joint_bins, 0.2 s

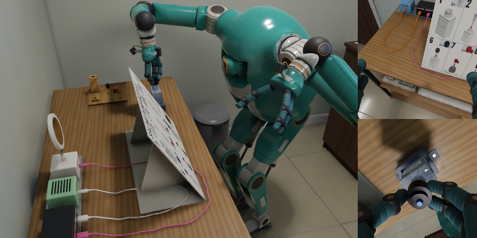R joints 109 62 -63 110 103 -97 -149, 453 -121 943, -6 5 -100, -73 -68 2, 23, tips 0 -20 146, 12 20 147, -12 21 147. L joints 7 68 67 141 -103 93 -60, 393 434 1056, 79 4 -61, 3 -100 -3, 126, tips 0 75 145, 12 -74 147, -12 -74 147. Torso joints 392. Base. Camera 932 1006 1542, -39 -74 -55, -88 47 -2

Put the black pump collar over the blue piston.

126 128 128 129 126 130 129 16 128 128 128 128 128 128 128 128 128 128 128 128 128 128 128 128 255 128 128 128 128 128 128 128 128 128 128 128 128 128
